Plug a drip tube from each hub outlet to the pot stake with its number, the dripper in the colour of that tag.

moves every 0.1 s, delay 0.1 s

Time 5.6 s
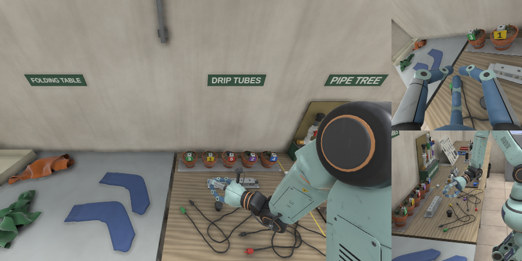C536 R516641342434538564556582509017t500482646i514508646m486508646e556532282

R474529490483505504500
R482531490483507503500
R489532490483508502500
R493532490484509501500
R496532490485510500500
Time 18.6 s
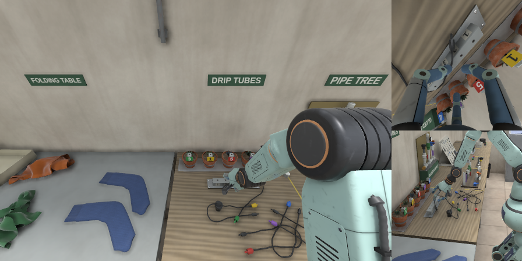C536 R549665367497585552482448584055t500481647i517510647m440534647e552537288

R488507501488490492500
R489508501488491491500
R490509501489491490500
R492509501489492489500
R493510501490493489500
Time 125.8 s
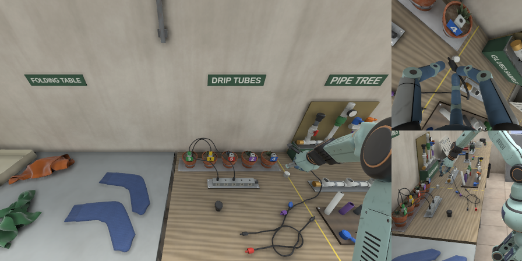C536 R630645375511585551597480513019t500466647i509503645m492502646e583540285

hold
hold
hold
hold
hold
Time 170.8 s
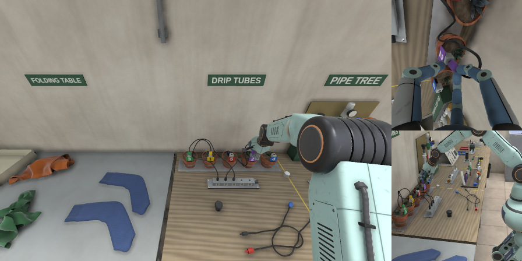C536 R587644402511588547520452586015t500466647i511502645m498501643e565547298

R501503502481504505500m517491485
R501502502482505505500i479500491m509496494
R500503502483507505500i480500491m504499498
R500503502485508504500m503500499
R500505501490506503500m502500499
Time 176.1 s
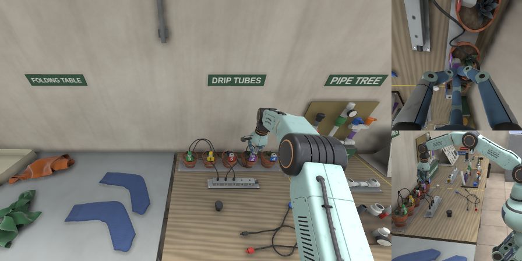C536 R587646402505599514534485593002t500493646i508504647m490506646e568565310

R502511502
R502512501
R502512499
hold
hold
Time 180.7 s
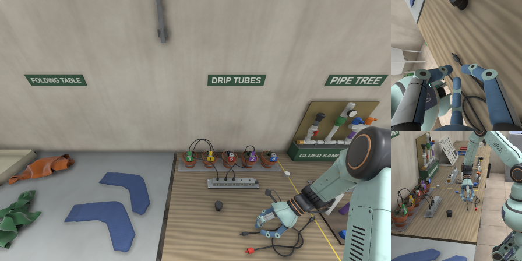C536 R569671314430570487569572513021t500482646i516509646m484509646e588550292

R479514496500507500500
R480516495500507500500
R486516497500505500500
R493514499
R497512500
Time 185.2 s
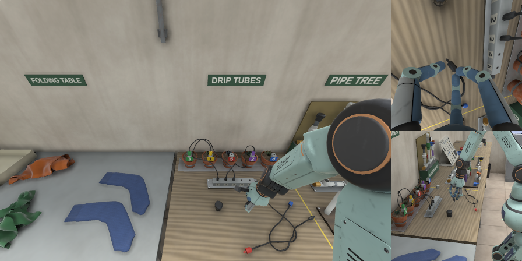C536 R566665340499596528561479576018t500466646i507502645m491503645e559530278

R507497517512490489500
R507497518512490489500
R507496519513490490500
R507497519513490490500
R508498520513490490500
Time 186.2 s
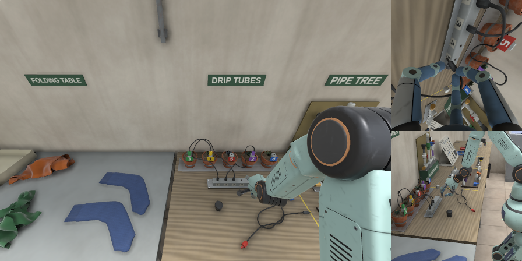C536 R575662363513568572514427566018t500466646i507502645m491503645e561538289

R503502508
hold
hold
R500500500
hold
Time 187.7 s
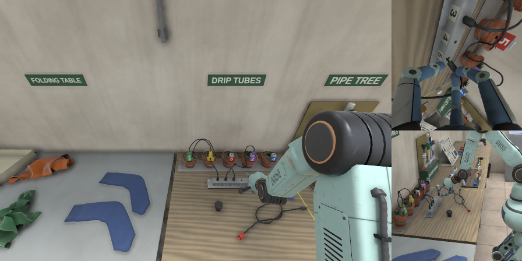C536 R578663369512566574511425565018t500466646i507502645m491503645e563541292

R504504509
R503504505
R502504503
R502503502
R501503501
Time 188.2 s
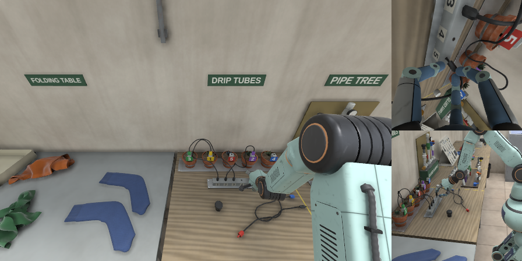C536 R579665373512566574511425565018t500466646i507502645m491503645e564544294

R499503500
R497503499i494499497
R496503499i495499497
R496503499
R496503499500500500500
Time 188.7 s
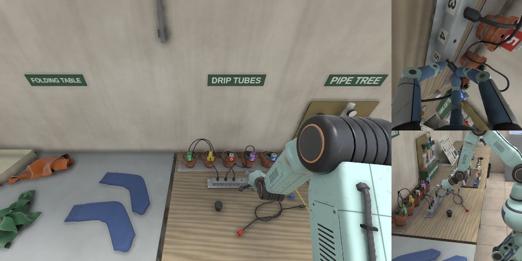C536 R579666373513565575511424564018t500466646i507503645m491504646e564544295

hold
hold
hold
R498501499493500501500
R497500498486500502500
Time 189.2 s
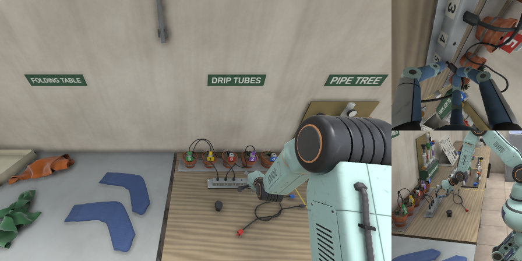C536 R578667373513565575511424564019t500466646i507505645m491505646e563545296

R497500498483500502500i495496497
R499500500483500502500
R500500501483501503500
R500500502483501503500
R500500502483502503500
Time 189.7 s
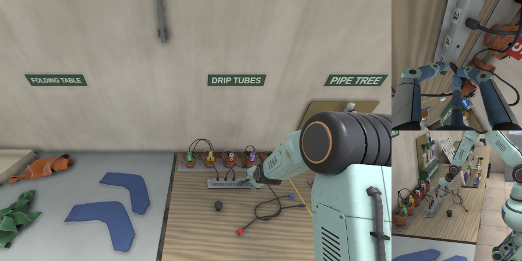C536 R577666372510585552515447584019t500466646i507505645m492505645e562541292

R500500502483502503500
R501501502483503503500
R501501502483504504500i494496497
R500501502484505504500i492495496
R500502502486506503500i488493494m506498498
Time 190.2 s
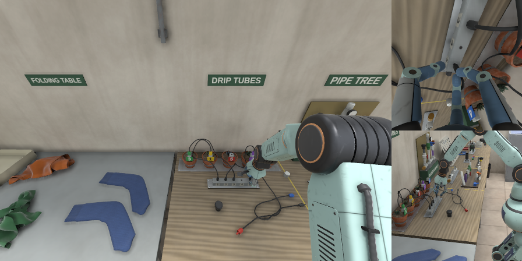C536 R577665373506597524522475594017t500466646i506503644m492504645e563545296

R500502502491505502500i489494493
R500500501i496500498m506498498
Ri501504501
Ri503505503
hold
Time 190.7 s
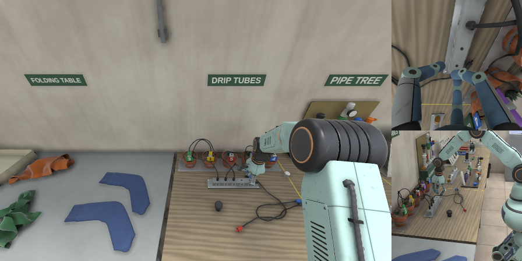C536 R577666373504599514528486595015t500466646i500497640m493506646e563548299

Ri502505502
hold
hold
hold
R501499499500503502500t500503500i509509504m495500500
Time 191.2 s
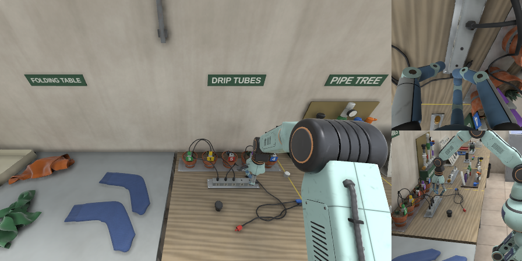C536 R577666373504599514528486595014t500466646i502498642m494506646e563548298

R502499498500507504500t500511500i514511505m490503500
R504499497500512506500t500511500i512510504
R505499497501515508500t500511500m493503501
R505499496501516509500t500502498i495498497m505497497
R506499496500517509500t500503500i501501500m499501500
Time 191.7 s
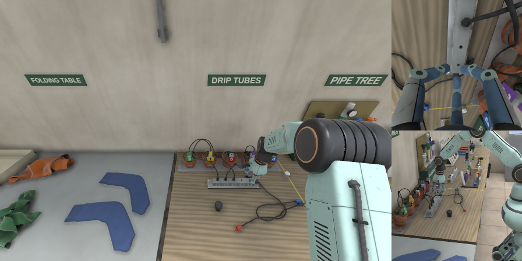C536 R578666371497599514547489588022t500479646i515509646m485509646e566547297

R506499496500517509500t500505498i494496497m506497497
R506499496500516509500t500512496i488493493m512493493
R505498496500516509500t500517492i480488487m520488487
R505498496500516509500t500497503i508504504m492504504
R505499496499517509500
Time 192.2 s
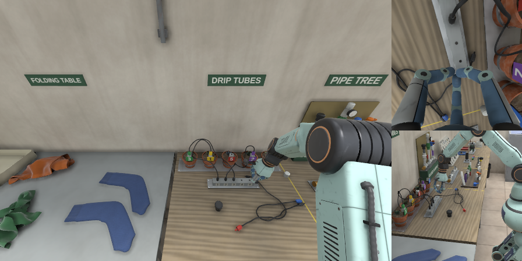C536 R581665369485597517573499569000t500490642i506502641m494502641e571546296

R505500496499517510500t500492504
R505500496500516510500
R506499496500516509500
R506499496499516509500i500501500
R505499496499516510500
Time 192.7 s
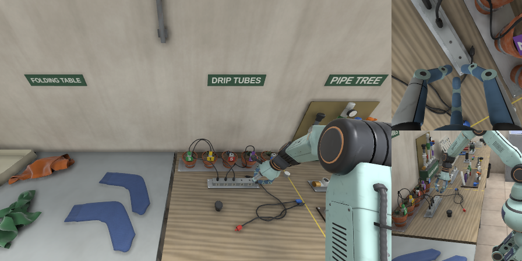C536 R583664367474594523589514543022t500481647i517509647m483509647e575546294

R505500496499516509500
R505499496499516509500
R505499496499516510500
R506500496499516510500
R506501497499516510500
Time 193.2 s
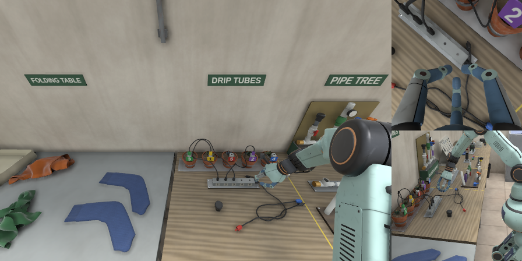C536 R586663366466589530594530517022t500481647i516509647m483509647e579546292

R506501497499516509500
R505501497499516509500
R506501498500516510500
R506502499499516510500
R506503500499516510500
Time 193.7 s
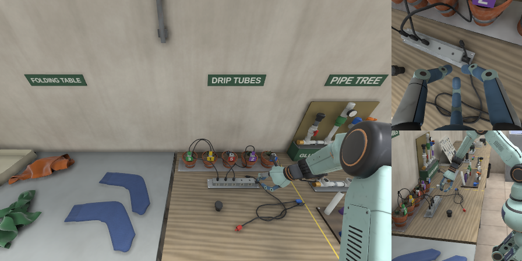C536 R589664364461583540588547489022t500481647i516509647m483509647e583546291

R505504500499515510500
R504504501499515510500
R504505502499516510500
R504505502499516510500
R503505502499515510500
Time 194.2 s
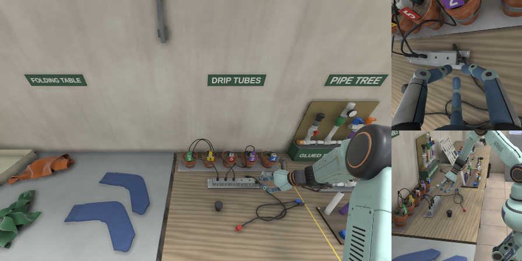C536 R592666365459575551567563462022t500481647i516509647m483509647e587549292

R502505503500515510500
R503505503500516511500
R504505503499515510500
R503504502499512508500
R501503501500508505500
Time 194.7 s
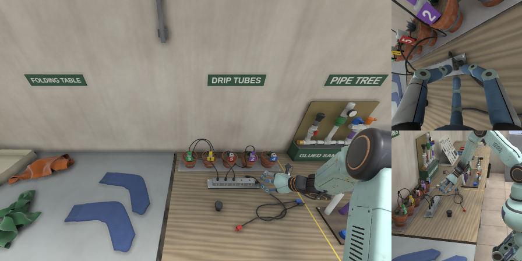C536 R593668367461568562541573445022t500481647i516509647m483509647e590552293

R500501501500504503500
R500500501500502501500
hold
R500500500500500500500
hold
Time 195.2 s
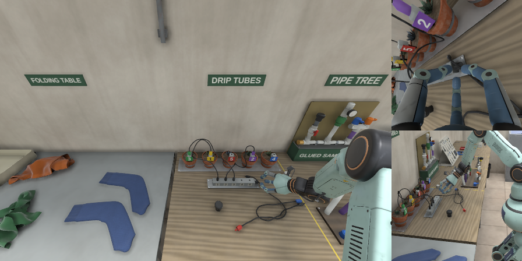C536 R594669368462567564535574443022t500481647i516509647m483509647e590552293

hold
R498511503
R495520506499500501500
R496521506
R498516503
R499509501
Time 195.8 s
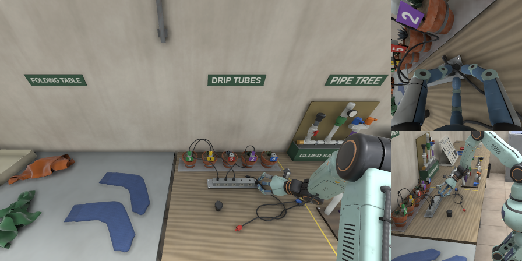C536 R592677369461567563534574442022t500481647i516509647m483509647e591558297

R499503500
R499501500
hold
hold
hold
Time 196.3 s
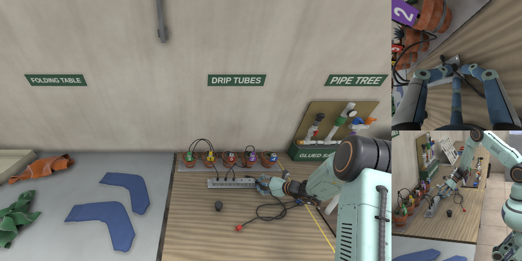C536 R592678370461567563534574442022t500481647i516509647m483509647e591559298

Rt500488500i493496500m508496500
Rt500485500i490494498m511494498
Ri489493497m511494497
Ri491495496m509495496
hold
hold
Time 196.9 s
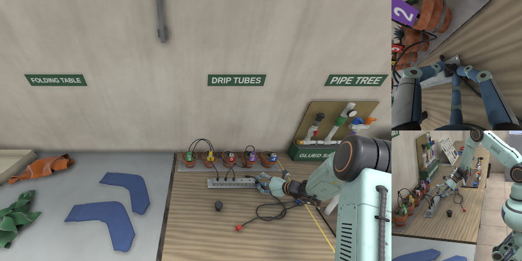C536 R592678370461567563534574442018t500466647i508503646m491503646e591559298

hold
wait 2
R500489500
R501477499
R502473495
R503474491
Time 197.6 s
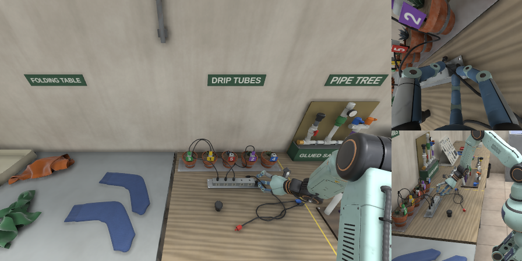C536 R592671369462567564534574442018t500466647i509503646m491503646e589553294

R505476488
R505479487
R504487490
R502495496
R501499499
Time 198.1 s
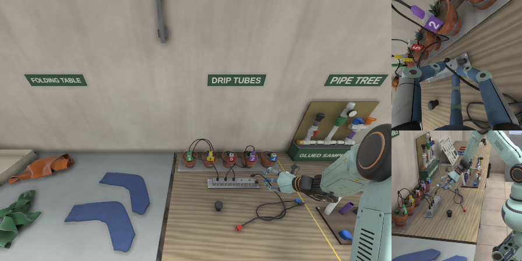C536 R594661364462567564534574442018t500466647i509503646m491503646e588546289

hold
hold
hold
R499499499500496500500
R497499497500492500500
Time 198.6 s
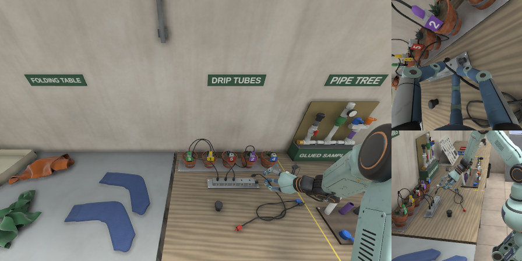C536 R594661363461567563535574443018t500466647i509503646m491503646e589546288

R496499495500488500500
R494499493500484500500
R494498492500482500500
R494499492500482500500
R494500493500482500500
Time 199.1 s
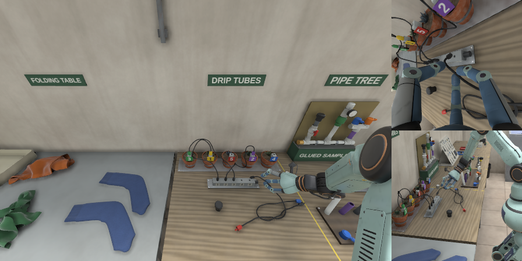C536 R591660360446567550549574454018t500466647i509503646m491503646e591549289

R495502494500482501500
R495504494500482501500
R495505494500483500500
R496508495500483500500
R496510496500482500500
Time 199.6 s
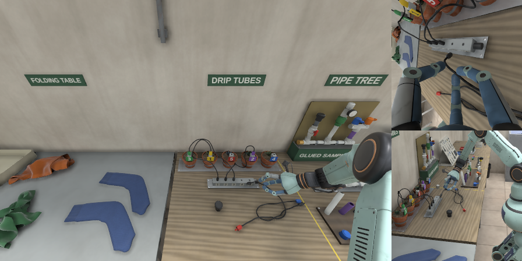C536 R588662355432567530562574473018t500466647i509503646m491503645e594555294

R496515497500484500500
R497518498500487500500
R498518499500493500500
R499517500
R500513500500500500500
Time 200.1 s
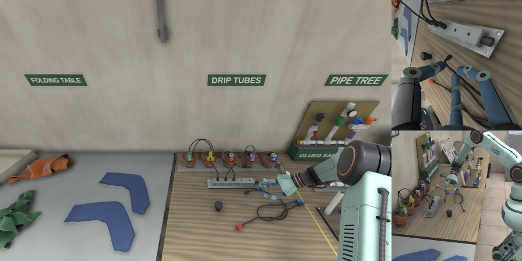C536 R586670354427567514566574487018t500466647i509503646m491502645e596564298

R500509499
R500505500
hold
hold
hold
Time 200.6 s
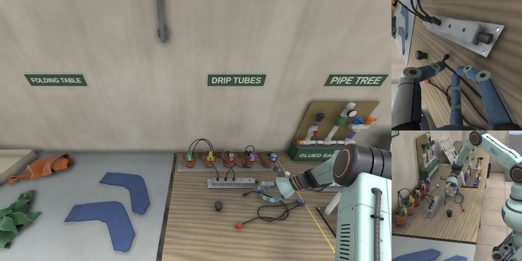C536 R586674354427567514566574487018t500466647i509503646m491502645e597567300

hold
R500501497
R500502494
R500503494
R501503495
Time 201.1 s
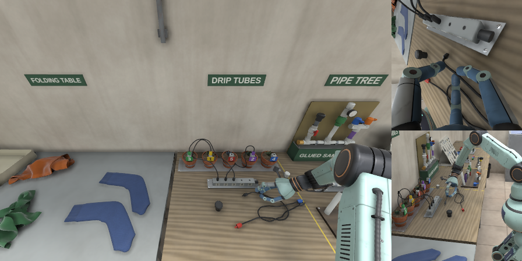C536 R586675352427567514566574487018t500466647i509503645m491502645e597566299

hold
hold
hold
Rt500512500i501503501m499503501
hold
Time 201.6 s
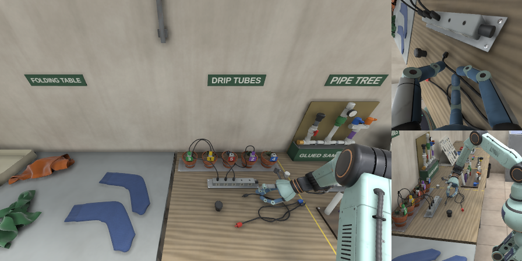C536 R586676351427567514566574487018t500466647i509503645m491502645e597566299

R500499500t500503499i499501500m501501500
R500498500t500504500i510507500m490507500
R498491499500500498500i512508500m488508500
R495481499499500495500i510506500m490507500
R491478499498500491500i503502500m497502500
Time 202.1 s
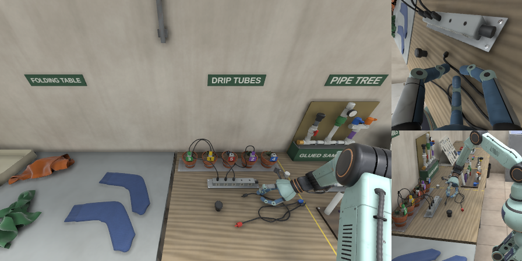C536 R586673351429569514568573487026t500478647i518511646m482510646e594561297

R489485499498500489500i499499500
R490492499498500490500
R492496499498500492500
R495498500499500495500
R498499500
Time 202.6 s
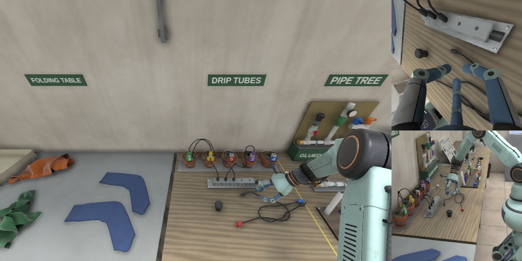C536 R581667350441580512579560484027t500479647i518510646m481511646e586552295

hold
hold
hold
hold
R494502504500498498500t500503499i498499499m502499499
R488505508499495496500t500511495i487493494m513493494
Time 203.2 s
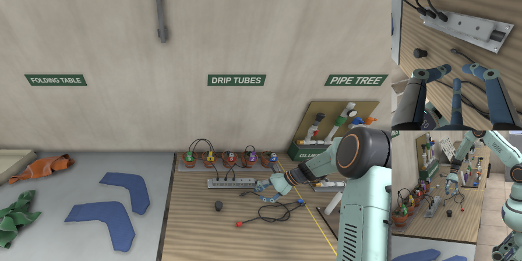C536 R581667351442581512579559484026t500479647i518510646m481511646e585552295

R482508512499493493500t500503499i497498499m503498499
R478510515499492492500t500510496i487493494m512493494
R479512513499492493500t500496503i505503504m496502504
R484514510499494494500t500504499i495497498m505497498
R490514506t500494503i507504504m493504504
